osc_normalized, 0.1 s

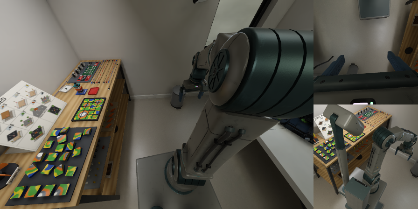R 387 -140 276, 0 0 -100, 0 100 0, 110. Base. Camera 0 135 715, 64 -13 -75, -19 -98 0

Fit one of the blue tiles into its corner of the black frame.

[0.000, 0.003, 0.000, 0.000, 0.000, 0.000, -1.00, 0.016, 0.000, -0.001]
